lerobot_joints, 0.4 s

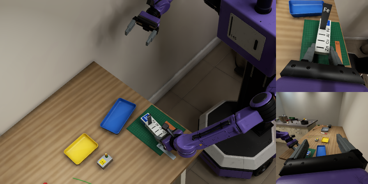R joints 141 118 46 142 53 28 0, 492 -292 317, 92 39 -7, 40 -90 19, 94. L joints 93 17 48 57 15 -57 96, 621 29 32, 0 -76 -65, -100 0 0, 45. Torso joints 777. Camera 1125 719 1547, -30 -51 -81, -80 60 -8
{"right_j1.pos": 141.2, "right_j2.pos": 118.1, "right_j3.pos": 46.0, "right_j4.pos": 142.0, "right_j5.pos": 52.5, "right_j6.pos": 28.2, "right_j7.pos": 0.3, "right_grip.pos": 100, "left_j1.pos": 93.3, "left_j2.pos": 17.3, "left_j3.pos": 47.8, "left_j4.pos": 56.6, "left_j5.pos": 15.4, "left_j6.pos": -57.0, "left_j7.pos": 95.8, "left_grip.pos": 48, "t1.pos": 777.2}

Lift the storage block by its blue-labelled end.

{"right_j1.pos": 141.2, "right_j2.pos": 118.1, "right_j3.pos": 46.0, "right_j4.pos": 142.0, "right_j5.pos": 52.6, "right_j6.pos": 28.1, "right_j7.pos": 0.2, "right_grip.pos": 100, "left_j1.pos": 92.5, "left_j2.pos": 17.3, "left_j3.pos": 48.2, "left_j4.pos": 55.9, "left_j5.pos": 15.8, "left_j6.pos": -57.3, "left_j7.pos": 95.2, "left_grip.pos": 37, "t1.pos": 777.3}
